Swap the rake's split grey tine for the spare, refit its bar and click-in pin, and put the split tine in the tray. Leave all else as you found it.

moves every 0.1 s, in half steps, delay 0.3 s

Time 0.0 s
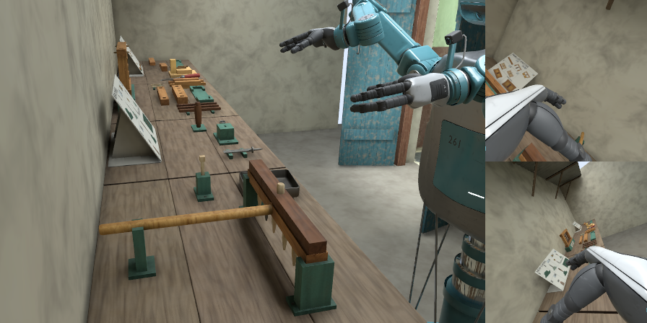C523 R535543560407535485485502599096t515488623i521606624m504606625e603522608 L557550440415524547549501587096t515512623i521394624m504394625e628584386

hold
B501497499
B503488497
B506475495
B509464492
B512454489
B513447488
B514442487
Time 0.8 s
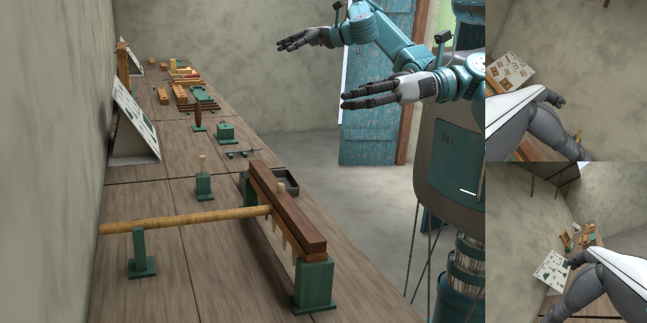C523 R530543573407535487487502599096t515488623i521606624m504606625e599522618 L549550453416524549550501586096t515512623i521394624m504394625e621584395

B515440486
B515440486
B514442487
B513447488
B511455490
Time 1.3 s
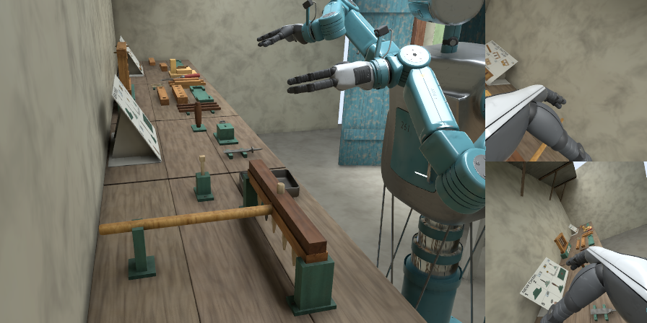C523 R515543609407535492492502600096t515488623i521606624m504606625e587522649 L528550488419524553555501584096t515512623i521394624m504394625e597584425

B509465492
B506476494
B503487497
hold
hold
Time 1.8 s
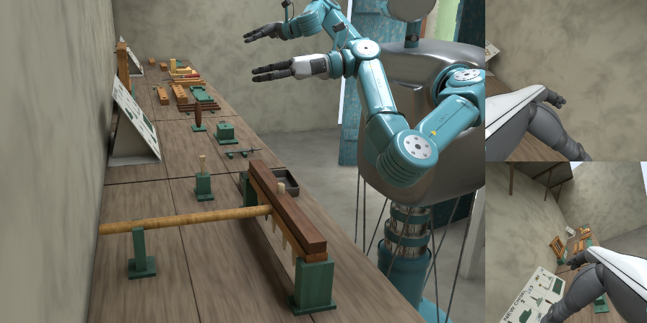C523 R507543632406535495495502600096t515488623i521606624m504606625e580522672 L516550510420524555557501582096t515512623i521394624m504394625e581584448

hold
hold
hold
hold
hold
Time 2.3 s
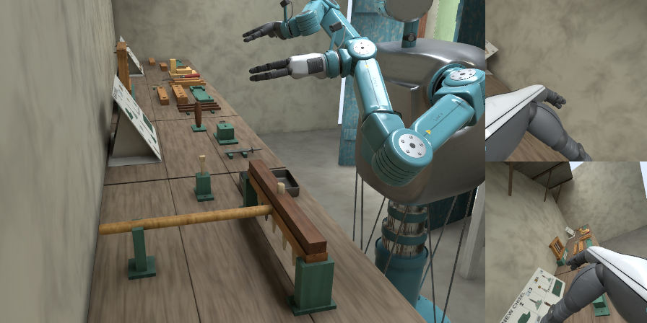C523 R507543631406535495496502600096t515488623i521606624m504606625e580522673 L517550510420524556557501582096t515512623i521394624m504394625e581584448

hold
Li499500500m500507500
Li497500500m500533494
Li495500500m501556473
Li495500500m502552457
Lm502529460
hold
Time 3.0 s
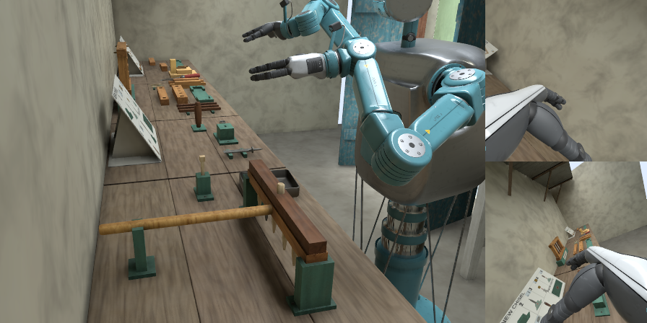C523 R507543631406535495496502600096t515488623i521606624m504606625e580522673 L517550510420524556557501582086t515512623i518395624m504427618e581584449

Lm500502491
Lm500501494
hold
hold
hold
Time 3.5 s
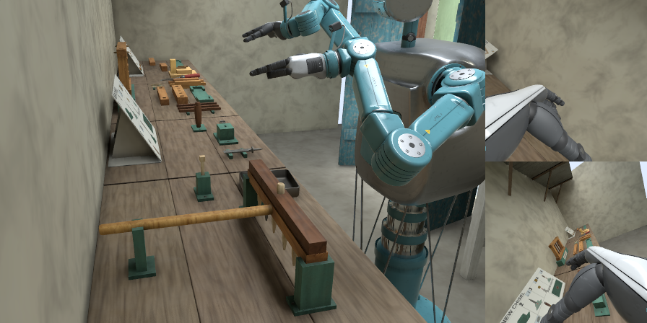C523 R507543631406535495496502600096t515488623i521606624m504606625e580522673 L517550510420524556557501582072t515512623i515395624m506456578e581584449

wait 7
R500502500499500499500
R499512501492500497500
R497526505482500495500e505512512
R495540507471500488500e510520518
R496554504458500483500e512528522
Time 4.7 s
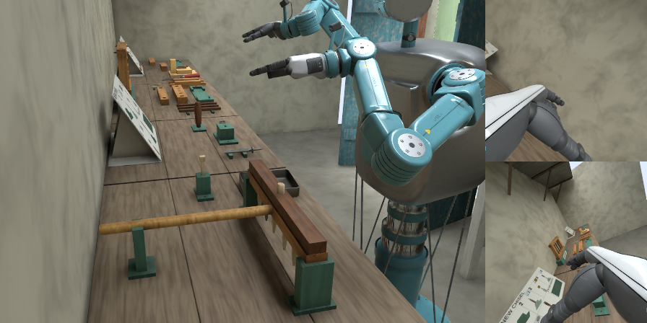C523 R507544631407536494496504600096t515488623i521606624m504606625e580523673 L517550510420524556557501582072t515512623i515395624m506457574e581584449

R497568497446500481500e513538526
R501578489433500479500e515548529
R506584473421502474500e512558532
R508584452407504471500e508568530
R512576430396508467500e504576529
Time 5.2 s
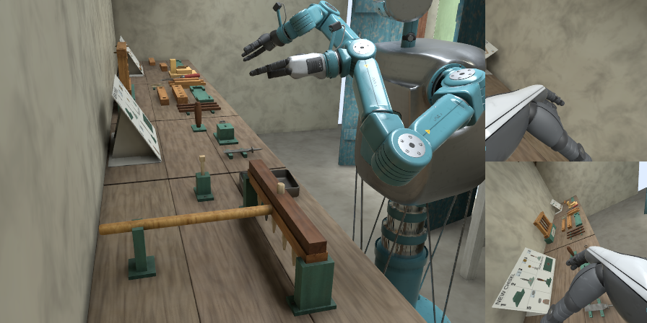C523 R507560631412543477499545589096t515488623i521606624m504606625e583531679 L517550510420524556557501582072t515512623i515395624m506457574e581584449

R516558410384510464500e497588521
R519534392374512457500e492596515
R518504379366514448500
R514472375362514441500e476602497 Le500500497
R505444380358514431500e467608487
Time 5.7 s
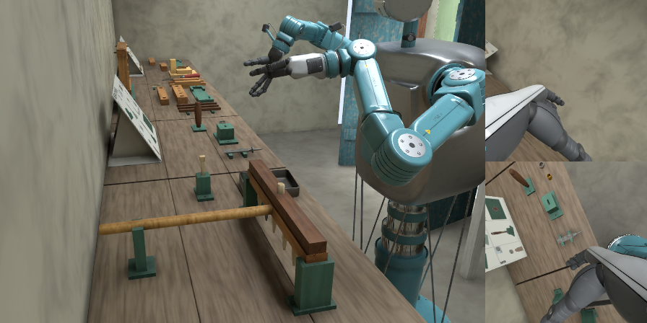C523 R511576606422526443532595499096t515488623i521606624m504606625e583552686 L517550510420524556557501582072t515512623i515395624m506457574e581584449

R495418389359512420500e452604473
R483406406362508409500e444600459
R469404420370502399500e435592445
R456416432380496390500e430580434
R446438433392490385500e426568424
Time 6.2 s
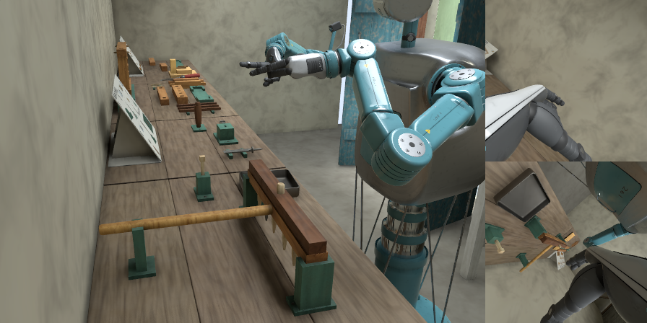C523 R511560579423504437564507423096t515488623i521606624m504606625e573577681 L517550510420524555557501582072t515512623i515395624m506457574e581584448

R442462423406484380500
R444490408421480378500
R457516388437478379500
R475538372454478383500
R496554364471478389500
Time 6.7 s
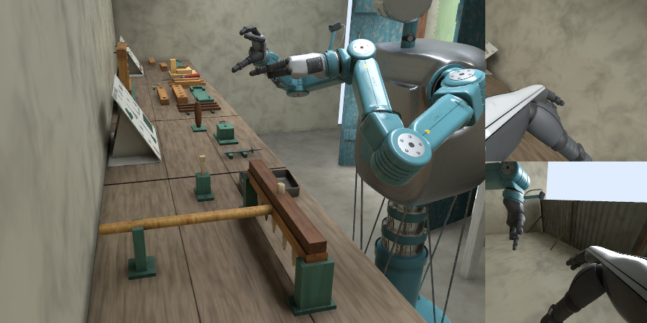C523 R497547556444519419496402480096t515488623i521606624m504606625e554592661 L517550510420524555557501582072t515512623i515395624m506457574e581584449

R520566364486480397500e450488405
R541574369498482405500e457476413
R555578381510486416500e464472417
R565580399518488427500e469472423
R568574417522492440500e477470432
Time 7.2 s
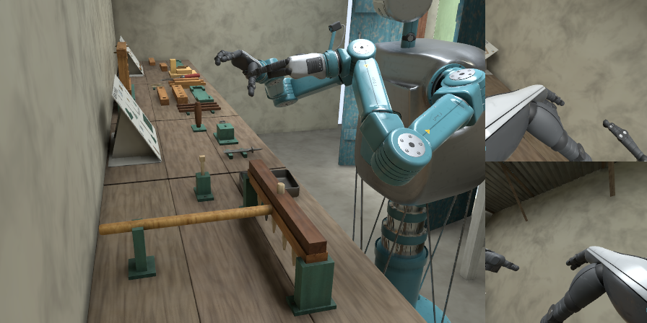C523 R501562524484536408423437489096t515488623i521606624m504606625e539592635 L517550510420524555557501582072t515512623i515395624m506457574e581584448

R564566437524494452500e482472441
R558556454525496462500e487474450
R547546469522498470500e491478460
R537532481517500480500e493482471
R525522489512500489500e495488483
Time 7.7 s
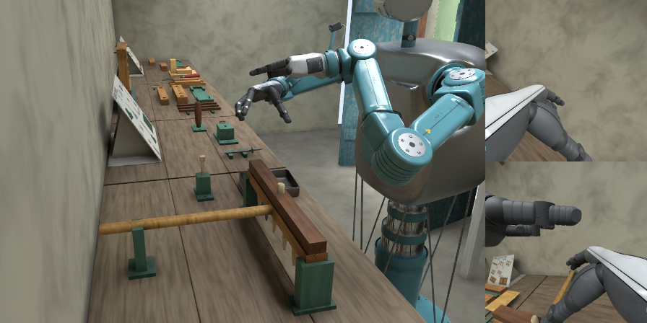C523 R520583503516555418403491476096t515488623i521606624m504606625e534585618 L517550510420524555557501582072t515512623i515395624m506457574e581584448

hold
hold
R500500500
hold
hold
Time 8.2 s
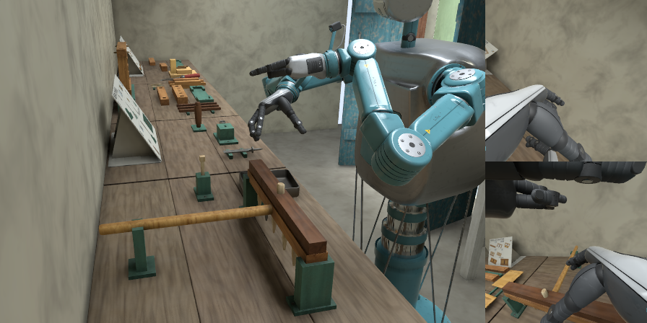C523 R525587501520559422403500475096t515488623i521606624m504606625e533583614 L517550510420524556557501582072t515512623i515395624m506457574e581584448

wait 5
R500502500t500505501i500495501m500494500 L492510485499500499500t500495502i500511502
R500506500t500511501i500489501m500489500 L483524466496502496500t500489502i500516502
R500510500t500511501i500488501m500488500 L476540443495504491500t500489501i500516501
R500512500t500513500i500488500m500488500 L476552428492504488500t500488500i500511500
R500514500t500512500i500489500m500488500 L481560418489504488500t500490500i500511500
R500516500t500512500i500489500m500488500 L489564416489504488500t500489500i500512500e587500444
R500518500i500496500m500497500 L502568415492504488500t500488500i500511500
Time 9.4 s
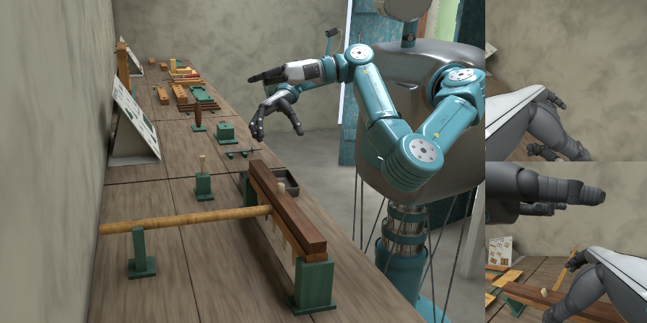C523 R525589501520559422403500475077t515500624i521592626m504593625e533584614 L513558500423530556559501581050t515500625i515412625m506457574e591587441

R501520499499500499500t500501500m500499500 L515568417492504488500t500490500i500512500
R501520499t500502500i500498500m500499500 L524568419492506488500t500490500i500505500
R500520500t500512499i500491499m500494499 L533568423491506490500t500491500i500505500
R500518500t500501500i500498500m500498500 L542568427491504490500t500491500
R499514499t500506500i500496500m500497500 L552566435492504488500t500496499i500509498m500499499
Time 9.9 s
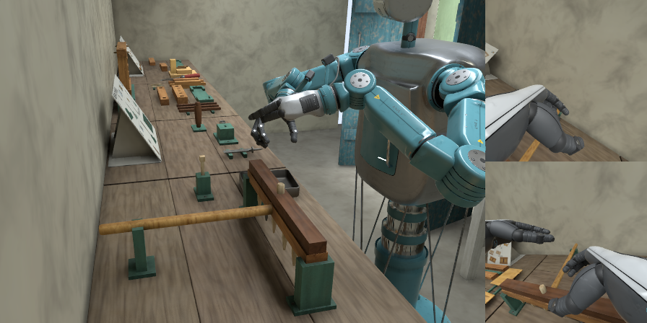C523 R525593501520558421403500475058t515511624i521584626m504585625e534587614 L514576478430543556563501578027t515484625i515429626m506457574e616586428

R500512500t500495500i500503500m500500501 L558564445491504487500t500499500i500501500m500499500
R500510500i500502500 L559558452492504488500t500497499i500503499
R500508500m500501500 L549544465494504490500t501489498i501508498m500500498
R500506500 L534530478495502494500t500498500i500501500m500500501
R500504500 L518516490i499496501
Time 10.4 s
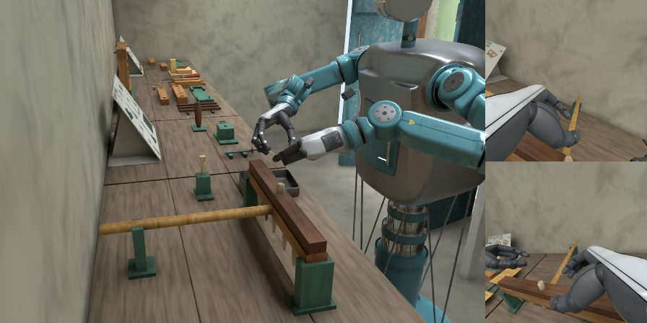C523 R525597501520558421403500475050t515515624i521579625m504581625e535590615 L527592463436553555566501575018t515477624i516433625m506456574e641571423

hold
hold
hold
hold
hold
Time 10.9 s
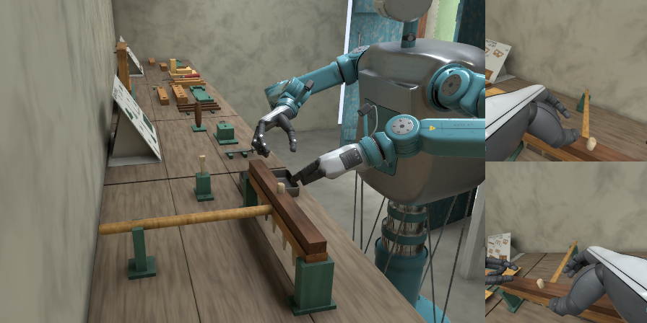C523 R525598501520558421403500475054t515513624i521581625m504582625e536590615 L533598458438557554567500575016t515475624i515432625m506456575e645564423

hold
R503510489503500500500 L495510510499500499500
R507522478504502502500e501502475 L487520522
R511538464507502502500 L480534534499502496500
R512544460507502502500 L475542544
R512544468506502500500 L472544547497502497500e453572510
R507536481 L474540540497502497500
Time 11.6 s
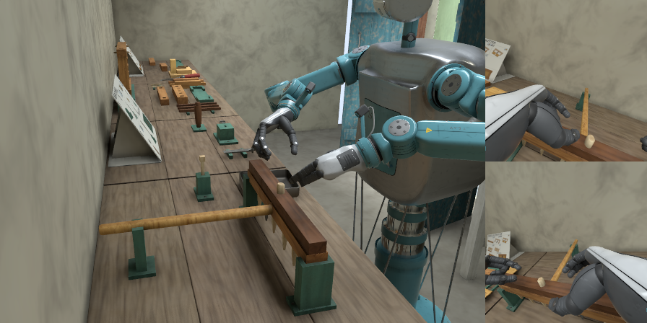C523 R526601497519560422403500476054t515512624i521581625m504582625e536591610 L531601461439558554567500575016t515475624i515431625m506456575e641572423

R503528492 L478532530
R500522497 L485522519
R500514500 L492512509
hold
Rm498500501
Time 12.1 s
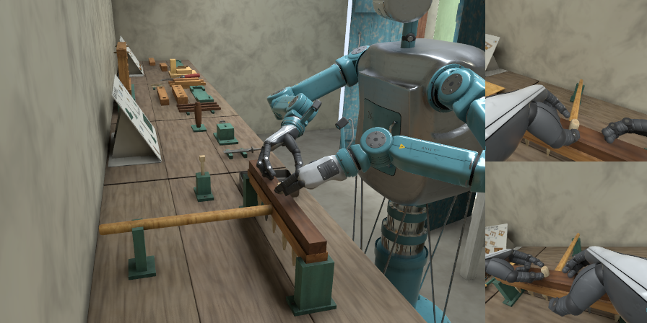C523 R527610491518563424403500477054t515512624i521581625m505581625e538596605 L525611471442560555568499573016t515475624i515431625m506456575e632586426

hold
R501510499503500497500
hold
Rm497501501
hold
hold
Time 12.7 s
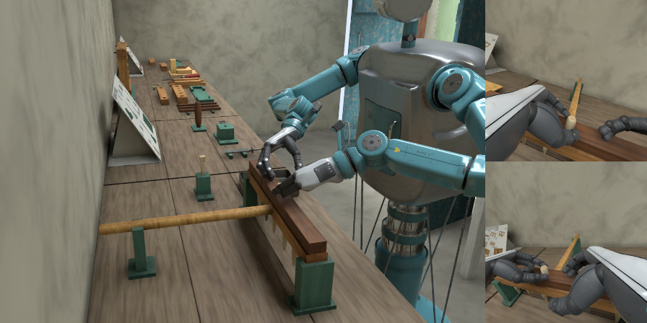C523 R527611491517563424403499477054t515512624i521581625m505581625e538596605 L524612472442560554568499573016t515475624i515431625m506456575e631587426

hold
Rm497501501
Rm497501502 L499500496
hold
Rm497501502
hold
Rm497501501
hold
Lt500495500i500505500
hold
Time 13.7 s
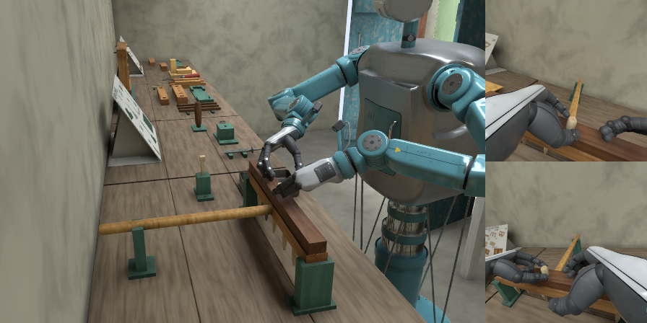C523 R527610491517563424403498477054t515512624i521581625m504581626e538596605 L524612472442560554568499573016t515475624i515431625m506456575e631587426

Lt500495500i500505500
Lt499496500i500506500
Lt500496500i501506500
Rm497502500 Lt500501500i501506500
Lt500499499i500502499
Lt501488497i502512496m500500498
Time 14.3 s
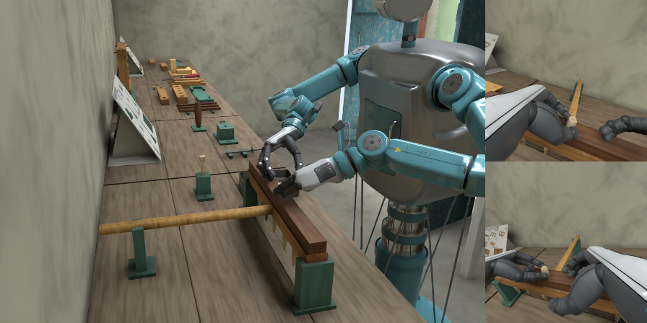C523 R527610491517563424403498477054t515512624i521581625m504581626e538596605 L524612472442560555568499573007t515469625i515439626m506456575e631587426

Lt502477492i503521491m500500497
Rm498501501 Lt503471488i505527487
L499498499m500500497
L499494499t503472489m500500497
L499488499m500500497
Rm498501502 L499482499m500500497
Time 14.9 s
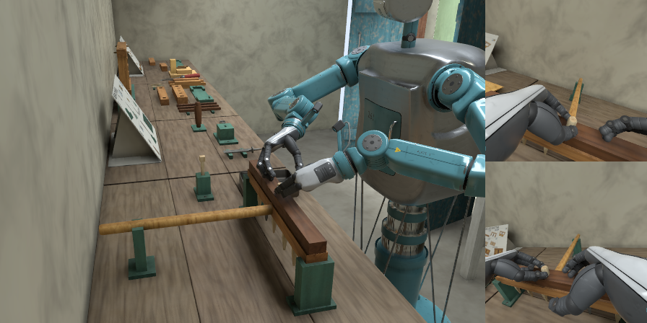C523 R528611491517563424403499477054t515512624i521581625m504582625e538596605 L524612472442560554568499573004t515467624i516441625m506456572e631587426

R501512501 L499476499499500501500
L499474499m500500497
L499480499
L501484499t505473489m500500497
hold
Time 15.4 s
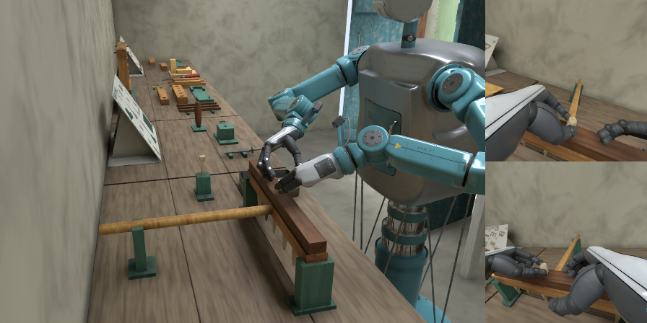C523 R527610491517563424403499477054t515512624i521581625m504581626e538596605 L524608472442561554568499574004t514467624i516441625m506456568e631585425

Lm500500497
L499504499
hold
Rm498501500
hold
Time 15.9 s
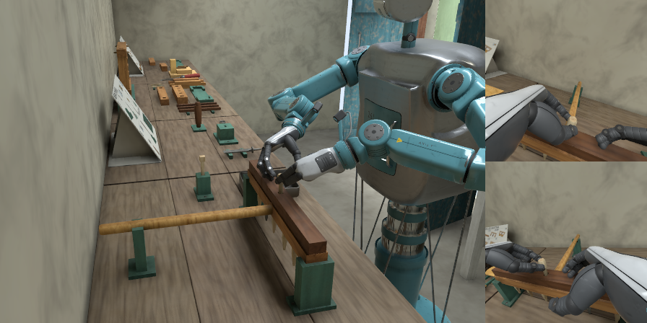C523 R528610491517563424403499477054t515512624i521581625m504582626e538596605 L524606472441560554568500573004t516467624i516441625m506456563e631584425

hold
R500508500t500501500i500499500m499499500 L497506500t501486495i502514495
R500504500 L497508500t499500500i500501500
R499498499 Lt500501500i500499500
R499492501m499498500 Lt500501500i500498500
R494488503e494486505 Lt500501500i500498500
R487488506e494484508 L501500499t500502500i500498500
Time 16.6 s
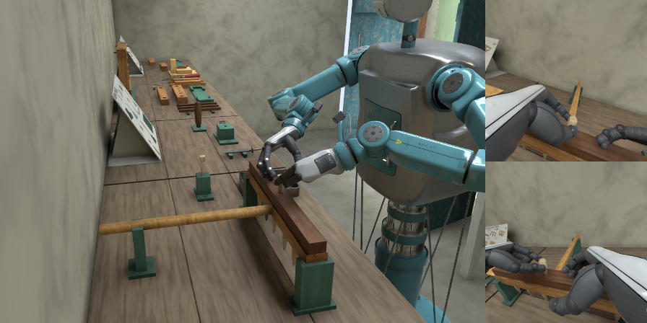C523 R528610491518563424403500477053t515513624i521580625m504582625e538595605 L524607471442560554568500573007t516469624i516440626m506456563e631585425

R481496509m501500500e495490512 L513498488t500508500i500491500m500500503
R478502512497500500500e496498517 L526496475500502500500t499513500i499486500m500501504
R475506514 L529498458499512499500t499514500i499485500m500502505
R472508514 L523500447497524497500m500501507
R474508513 L513502448497530497500i500495500m500500506
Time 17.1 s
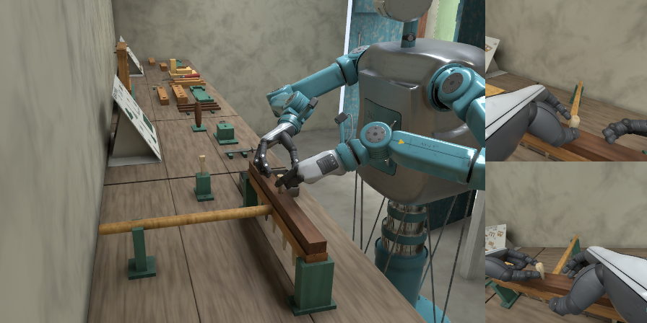C523 R524609493518563424403500477052t515513624i521580625m504580625e537593607 L527607469442561554568500573018t516476624i516431626m506456565e635581424

R478510512 L501502453499532499500m500499505
R485512508 L495504459497530500500
R490514504 L494504463496528498500
R494516503 L495504464496530498500m500500501
R497516503 L494504463496534498500
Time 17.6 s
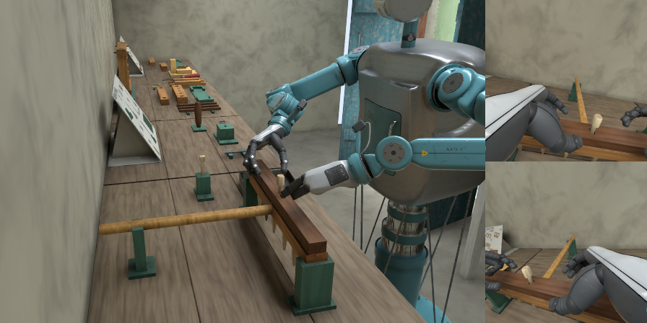C523 R518611496518562424403500477052t515513624i521580625m504580625e537593611 L530607457458563565584500554032t515486624i515421626m506457573e641570422

R500516500 L494508463497534500500
R500516500 L496522469497530500500
R500514500499500499500 L498532477497524500500
R500510500 L499536490
R500506500 L500532497500504500500
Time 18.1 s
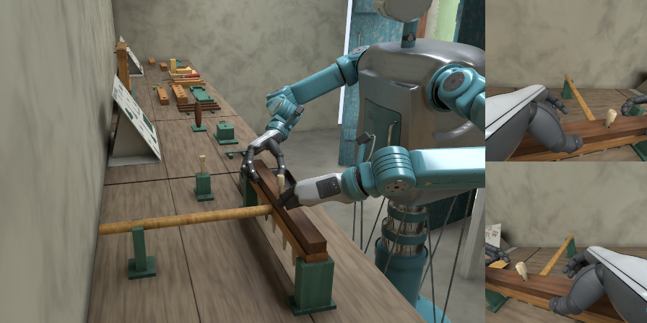C523 R517615496518562424403500477052t515513624i521580625m504580625e538595611 L529611447480566573596500527032t515486624i515421626m506457574e635576423

R500504500 L500518500
R500502500
hold
hold
hold
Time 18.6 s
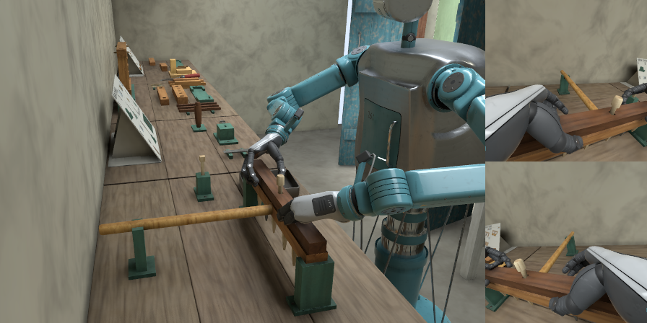C523 R517617496518562423403501477052t515513624i521580625m504580625e538596611 L529616446482566573597500523032t515486624i515421626m506457574e633580424

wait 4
L501502501
Lm500499500
hold
hold
Rt500505500i500496500m500496500 Lt500495500i500505500
Ri500495500m500495500 Lm500501500
Ri500495500m500495500 Lt500495500i500506500
Rt500504500i500495500m500495500 Lt500496500i500506500
Ri500495500m500495500 Lt500496500i500506500
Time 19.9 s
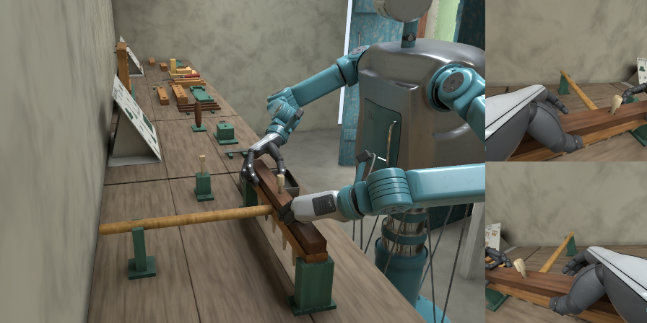C523 R517617496518562423403501477044t515517624i521577625m504576625e538596611 L529616446482566573597500523027t515482624i515425626m506456574e633580424

Rt500504500i500495500m500495500 Lt500496500i500506500
Rt500503500i500495500m500495500 Lt500496500i500507500
Rt500504500i500495500m500495500 Lt501500500i500503500
Rt500499500i500499500m499500500 Lt501494499i501508498
Rt500506499i500496499m500499499 Lt501486497i502515496m500500497
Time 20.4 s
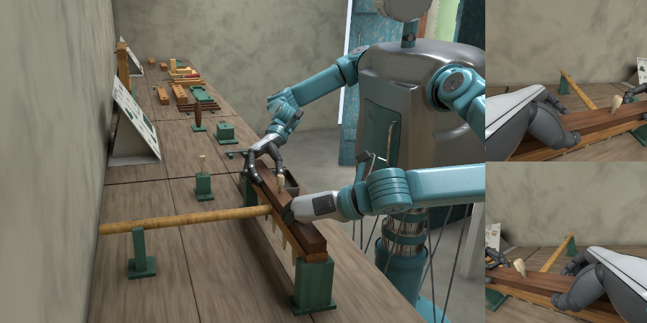C523 R517617496518562423403501477034t515521624i521570625m504570625e538596611 L529616446482566573597500523020t515479625i515430626m506457574e633580424

Rt501514497i500492497m500497498 Lt501480495i503521493
Rt501520495i500488497m501494498 Lm500500497
Lt501479495i503521494m500500497
Rt501519495i499488497m500493498 Lm500500497
Lm500500497e500520506
Lt501484496i502517495m500500497e501534510
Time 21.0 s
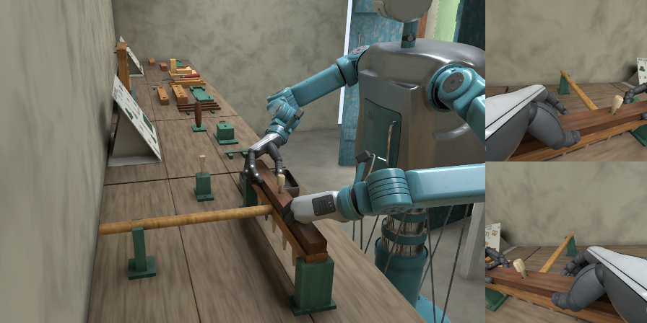C523 R517617496518562423403501477031t515523624i522568625m504569625e538597611 L529616446482566573597500523018t515477624i515432626m506457570e633580424

L500500500t500491498i501511497m500500497e499538511
Lm500500497e498540513
Lm500500497e495542515
Lm500499498e495544518
Le492546521
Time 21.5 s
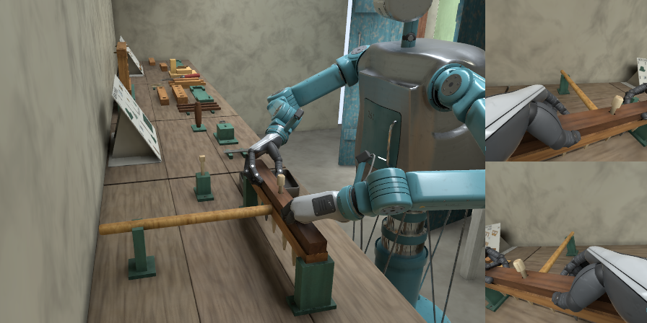C523 R517617496518562423403501477031t515523624i521568625m504569625e538596611 L529616446482566573597500523019t515478624i515432626m506457565e633588426

R500492500 L500492500e492534515
R500480500 L500480500e496510504
R500466500 L500466500
R501458501 L501458501
R518456505e490476504 L520454504t501489498m500499499
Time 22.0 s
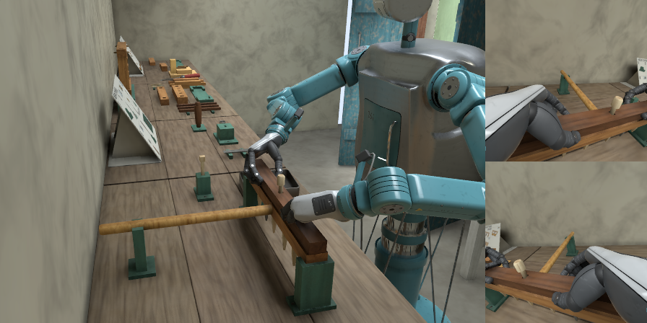C523 R517614496518562423403501477031t515523624i521568625m504569625e538596611 L529614446482566573597500523019t515478624i515432626m506456563e631596430

R548456511e494482508 L548454508t501487498i502513497
R573466518e500498508 L573466515t501485497i502515496e571474493
R585484520e507514507 L584484522t501483496i502517495e577512511
R585506520e510526505 L587506522t501480495i503520494e576540528
R584528519e517536504 L587528519t502479495
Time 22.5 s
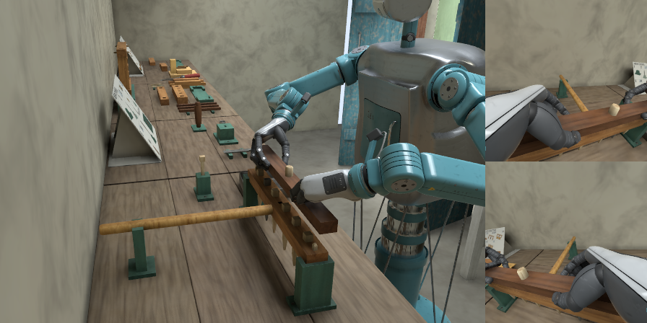C523 R528604499518562423403500477031t515523624i521568625m504569625e536592612 L540604449482566573597500524019t515478624i515432626m506455562e640590427

R573554515e524546506 L574552514i504521494
R543578510e530552513 L545580508
R517600504e533552519 L517600504
R501608501e534550520 L504608502
R501604501e533544516 L503604500
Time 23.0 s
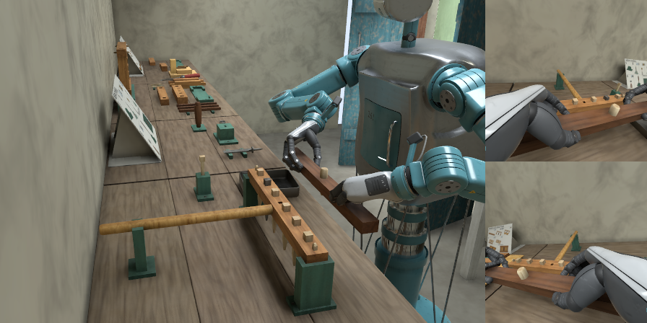C523 R545614503518562423403500477031t515523624i521568625m504569625e542602614 L557614453482566573597501524019t515477624i516432626m506455562e657602437

R501594501e532538512 L503594500
R500578500e528530507 L500578500
R499556501 L500556500
R500538500 L500538500
R500528500 L500528500
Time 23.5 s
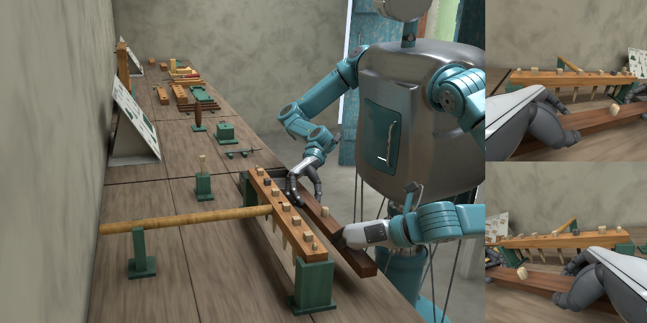C523 R545640503518562423403500477031t515523624i521568625m504569625e550613618 L558639453482566573597500523019t516478624i516433626m506455562e658611445

R500524500 L500524500
R500522500 L500522500
R500518500 L501518501
R500510500 L501510501
hold
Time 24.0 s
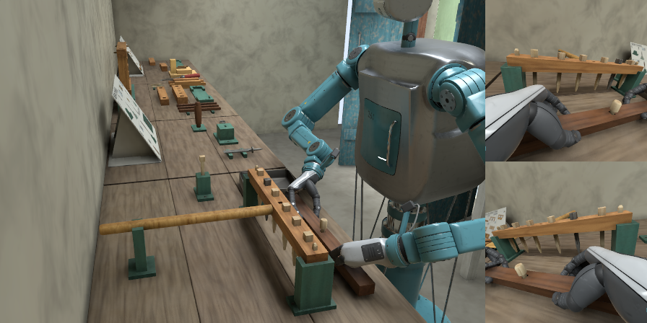C523 R545649503518562423403500477031t515523624i521568625m504569625e554617618 L557648453482566573597500524019t516477624i516433626m506455562e657614447

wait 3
Rt501511498i500492498m500496499 Lt501487497i501513496
R500500500t500502500i500499500m500499500 L500498500t500498500i500502500
Rt500499500i500501500m500501500 Lt500501500i500499500
Rt500499500i500502500m500502500 Lt500502500i500499500
Rt500498500i500502500m500502500 Lt500502500i500498500
R500498500t500498500i500502500m500503500 L500496500t500502500
R500490503t500492500i500508500m500508500 L500482500t500506500i500492500m500501503
R498478504t500488500i500513500m500513500e487488504 L500462500t500505500m500502507
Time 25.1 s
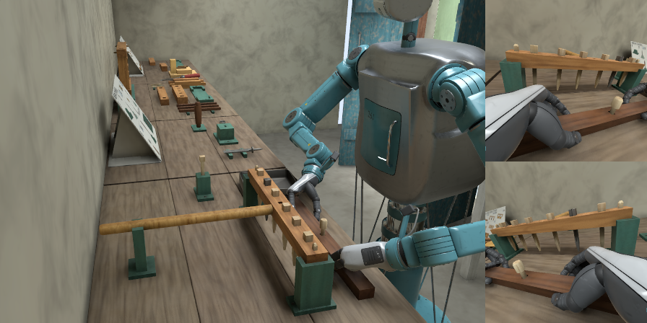C523 R545649503518562424403501477036t515520624i521571625m504571625e554617618 L558649453482566573597500523023t515480625i516430626m506455562e657615448

R498464507i500512500m500512500e481480506 L498438504t500503500m500501508
R498452510i500508500e478478509 L495420512m500501507
R496444520e479476519 L490414528503500500500m500500505
R491442529499500501500e478472530 L485416546507500502500i499500500
R488446543 L480420556508500500500m500500502
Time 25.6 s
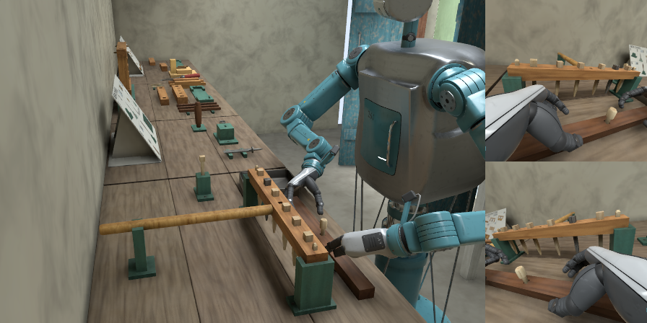C523 R545642505518562423403501477061t515509624i521584625m504585625e551614619 L557636454482566573597500523030t515485625i516422626m506457570e658610444

R486456553497500500500 L477424561508500500500
R485462559496500498500 L471430564507500502500
R485468561496498498500 L461436564508500503500
R484468563e499464571 L444450563
R484468563497500500500e502460568 L429466561504502502500
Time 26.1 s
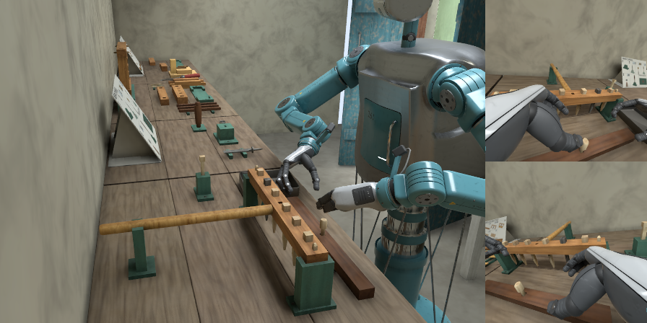C523 R542628518518560422403500477063t515508624i521585625m504586625e547607631 L550614470482561577597499523030t515485625i515422626m506457574e654605438

R482468561496500498500e507460568 L419482553e401516500
R484470560496500498500e512462567 L414492550e397530517
R486474553497500500500e514464557 L415498546e401532527
R489478545497500500500 L421500541
R492484534 L437502532
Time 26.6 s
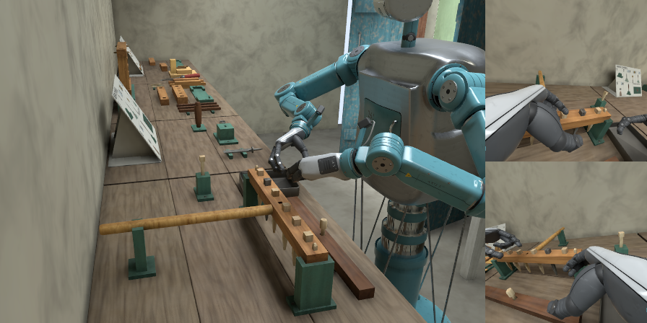C523 R538621533519557420403500477063t515508624i521585625m504586625e549597649 L533607484482559579597499522030t515485625i515422626m506457574e632606436

R495490521 L459502523
R498494510 L480502510500498500500
R498498504
L499500501
hold
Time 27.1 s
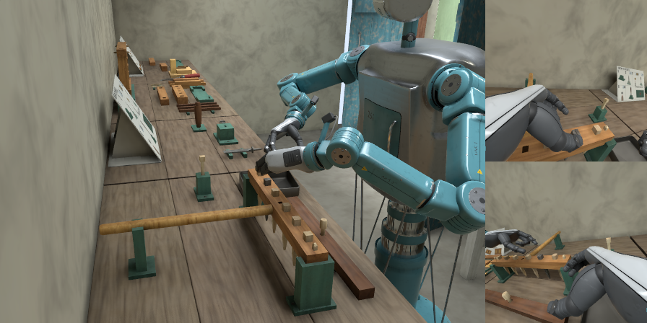C523 R536617541519556420403500477063t515508624i521585625m504586625e551592658 L519607491482559579597499523030t515485625i515422626m506457574e616610442

hold
Ri500501500m500499500
Rt500495501i499506501m500489498
Rt500488501i496513500m501467479
Rt500484500i495516499m502461461
Rt500485498i495514497m502472456
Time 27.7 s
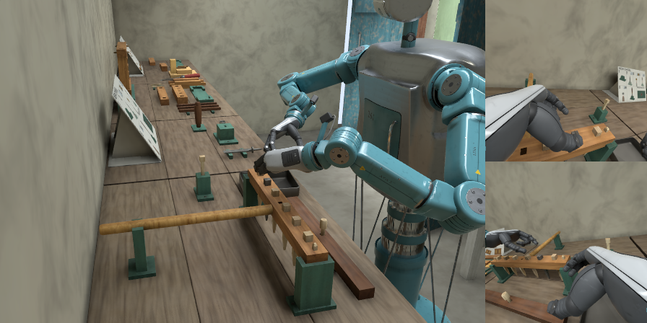C523 R536617541519556420403500477063t515508624i521586626m504585625e551592658 L519607491482559579597499523030t515485625i515422626m506457574e616610442

Rm502489470
Ri499502499
Rm500500495
Rm500500498
R490498504t500505501i500494500 Lt500494500i500507500
